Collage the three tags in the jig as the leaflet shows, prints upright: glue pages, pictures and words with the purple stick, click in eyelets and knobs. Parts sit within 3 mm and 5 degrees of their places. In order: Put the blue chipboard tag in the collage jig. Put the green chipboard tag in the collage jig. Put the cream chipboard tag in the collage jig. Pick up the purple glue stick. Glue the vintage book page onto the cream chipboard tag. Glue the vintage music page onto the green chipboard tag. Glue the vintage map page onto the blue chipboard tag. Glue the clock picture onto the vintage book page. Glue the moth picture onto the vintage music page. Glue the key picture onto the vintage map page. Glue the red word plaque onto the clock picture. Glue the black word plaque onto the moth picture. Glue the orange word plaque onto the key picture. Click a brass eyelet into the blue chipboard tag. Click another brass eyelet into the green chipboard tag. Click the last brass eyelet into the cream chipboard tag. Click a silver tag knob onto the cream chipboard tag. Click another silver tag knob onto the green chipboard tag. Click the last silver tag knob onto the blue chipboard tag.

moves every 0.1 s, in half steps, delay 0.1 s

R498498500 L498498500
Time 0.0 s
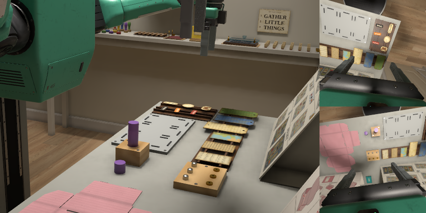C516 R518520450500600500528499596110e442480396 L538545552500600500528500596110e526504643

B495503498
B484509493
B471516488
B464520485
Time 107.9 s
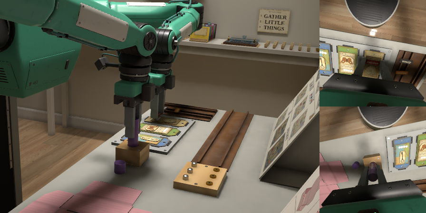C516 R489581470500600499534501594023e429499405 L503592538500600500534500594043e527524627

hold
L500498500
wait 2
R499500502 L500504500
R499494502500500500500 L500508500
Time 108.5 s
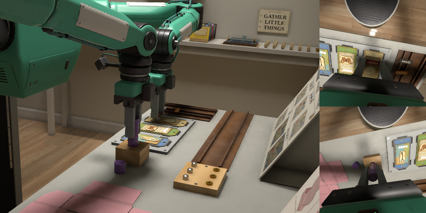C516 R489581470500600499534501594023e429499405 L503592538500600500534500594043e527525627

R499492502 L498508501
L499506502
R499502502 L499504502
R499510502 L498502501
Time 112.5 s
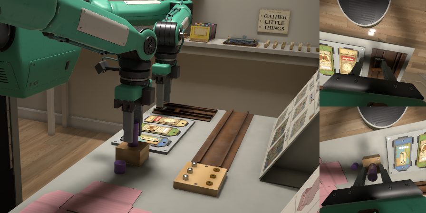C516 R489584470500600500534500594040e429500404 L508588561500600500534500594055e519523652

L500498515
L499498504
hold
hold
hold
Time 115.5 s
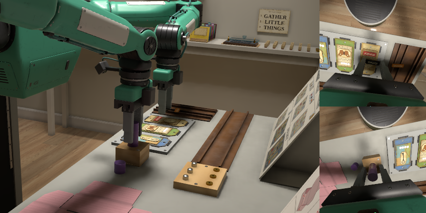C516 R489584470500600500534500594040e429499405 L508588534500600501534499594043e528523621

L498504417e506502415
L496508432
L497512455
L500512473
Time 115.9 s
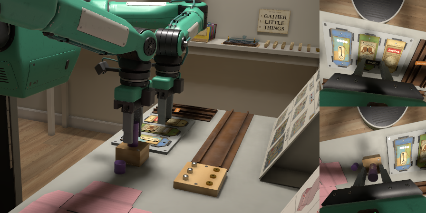C516 R489584470500600500534500594040e429500405 L508590519500600501534499594043e529523608

L499510490
hold
hold
hold
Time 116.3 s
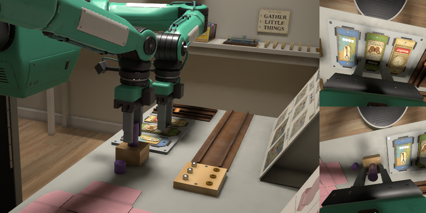C516 R489584470500600500534500594040e429499405 L508592515500600500534500594043e529525604

hold
hold
L499498502
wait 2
L501502502
L501506502
L500508500
L498506501
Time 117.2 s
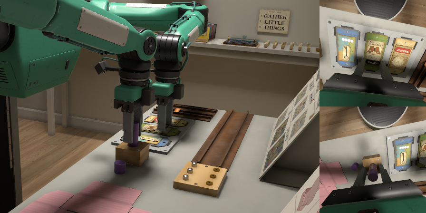C516 R489584470500600500534500594040e429499405 L508593515500600500534500594043e529525604

L499504502
L499502502
hold
L498498501500498500510
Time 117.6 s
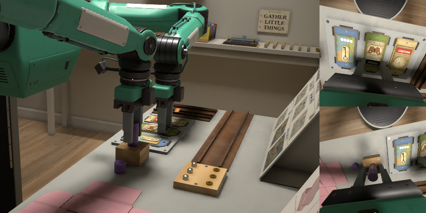C516 R489584470500600500534500594040e429499405 L508594515500600500534500594043e529526604

L498498501500498500508
hold
hold
hold
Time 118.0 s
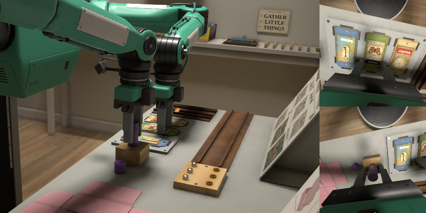C516 R489584470500600500534500594040e429499405 L508594515500600500533500594051e529526604

hold
L501494502
L501490502
L499492502
hold
L499498502
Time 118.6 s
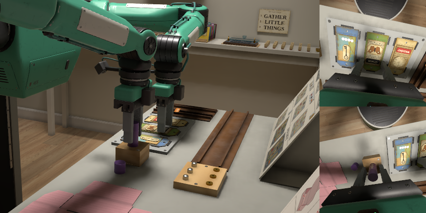C516 R489584470500600500534500594040e429499405 L508593515500600500533500594051e529525604

L499498502498502499469
hold
L498498501500500500500
hold
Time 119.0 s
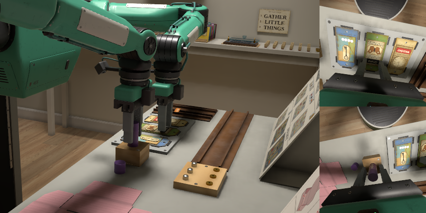C516 R489584470500600500534500594040e429499405 L508593515500600499534501594025e529525605

L499500502
hold
L499502502
L498506501
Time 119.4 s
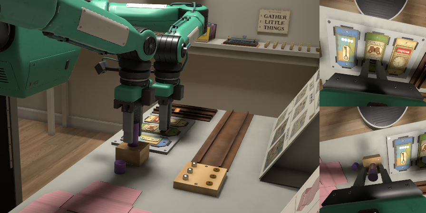C516 R489584470500600500534500594040e429499405 L508593515500600500534500594020e529526605

L500508500
L501504502
L499504502
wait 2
R511500497 L499488504
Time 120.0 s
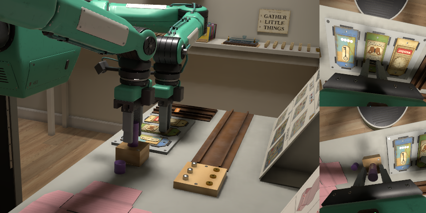C516 R489584470500600500534500594040e429499405 L508594515500600500534500594020e529526604

R524504491 L499474511500498500535
R540508486 L505470530
R553510482 L512478553500496500500e500482556
R570510477e536508516 L516488574500494500500
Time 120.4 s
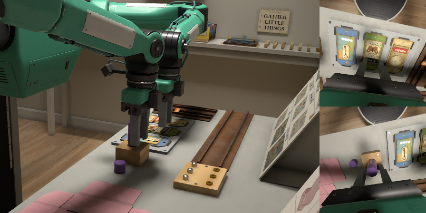C516 R496585467500600500534500594040e433501406 L509589519500600500533500594055e529523611

R581508471500500500484e542508521 L518494588
R586504468 L520498594500496500500
R586500466 L522500594500496500500
R586498466 L521498592500496500500
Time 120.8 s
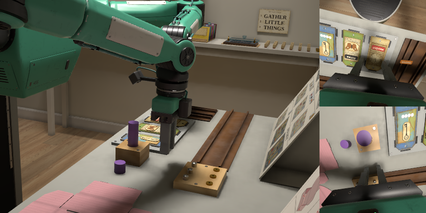C516 R512587462499600501534500594024e439503409 L513588535500600499530500595055e527522626

R582498467 L518498588500496500500
R570500470e542510529 L516498579502494499500
R558502476 L513500563
R541504483 L510498545501498502500
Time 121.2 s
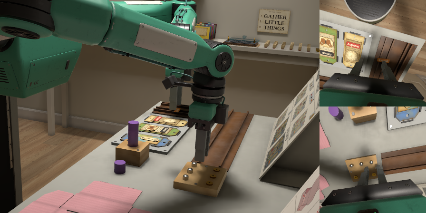C516 R529588455499600501534500594024e448506415 L517588554501600499526501596055e522523647

R526506488 L505498532501496502500
R513502494 L503498516
hold
hold
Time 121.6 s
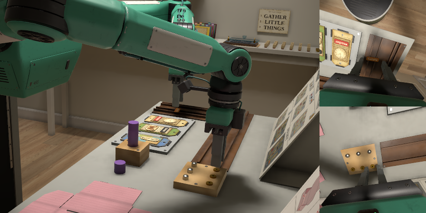C516 R536589452499600501534500594024e452508418 L519588562500600499524501597055e518524654

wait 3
L498498499
hold
L498498499
hold
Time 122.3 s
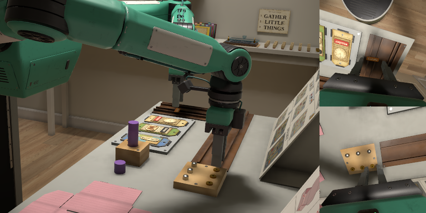C516 R536589452500600500534500594024e452508418 L519588561500600500524500597055e518523654

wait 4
R498510501 L498512501
R496520499 L498524501e503504495
R496522499 L498526501e503504495
R498516499499500498500 L498520499e503512495
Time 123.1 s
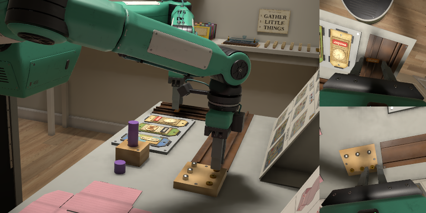C516 R536592452500600500534500594024e453510418 L519592561500600500524500597055e519524653

Le502510493
R498502501 L498502501
hold
hold
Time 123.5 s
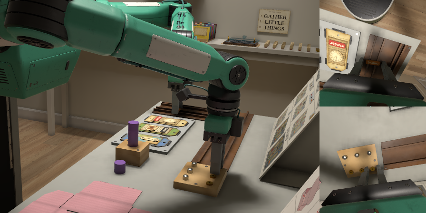C516 R536593452500600500534500594024e452510417 L519594561500600500524500597055e519525653

L498498501500500500480
hold
hold
hold
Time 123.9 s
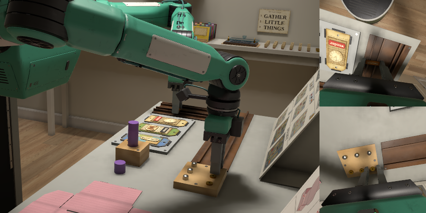C516 R536593452500600500534500594024e452510417 L519594561500600500524500597043e519525653

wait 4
R498500501 L497482497
R498498501 L493468490500502500500
L481470466500504500500
R498498501500500500476 L467480441500504500500
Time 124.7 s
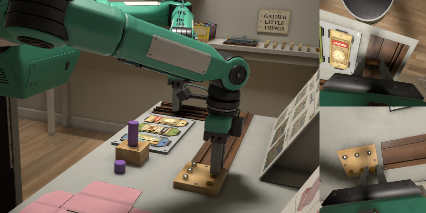C516 R536593452500600500534500594024e452510417 L518590559500600500525500597043e520523650

L459490419
L453496408500504500500e533492394
L450498404
L448498405499504498500
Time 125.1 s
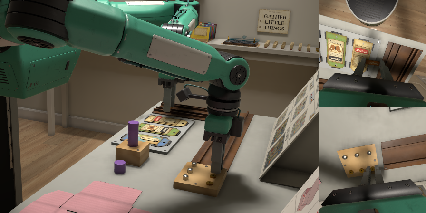C516 R536593452500600500534500594013e453510417 L510588544500600500527500596043e526522634

L448500405498504499500
L450498404498504501500
L451498406500504500500e499500387
L451500406500504500500
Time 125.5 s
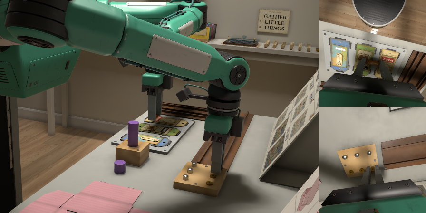C516 R536593452500600500534500594013e453510417 L500588522500600500530500595043e529523610

L456502417498504501500
L465506431498504499500
L475510453
L483514472498502501500
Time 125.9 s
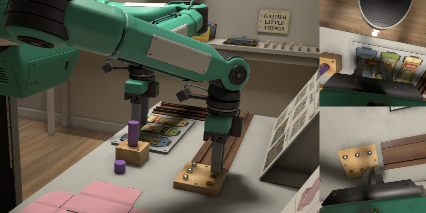C516 R536593452500600500534500594013e453510417 L490590502501600500533500594043e526524586

L492510488
hold
hold
hold
hold
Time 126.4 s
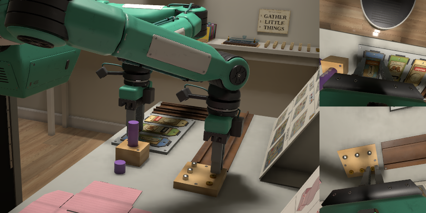C516 R536593452500600500534500594013e453510417 L489592500500600500534500594043e526526584

hold
L499498504
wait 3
L499504502
L499508502500502500500
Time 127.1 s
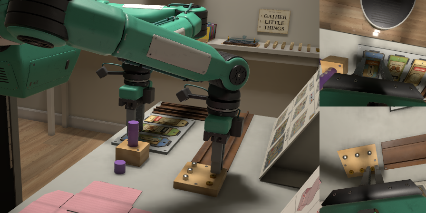C516 R536593452500600500534500594013e453510417 L489592500500600500534500594043e526526584

L499508502
L499506502
L499504502
L499502502
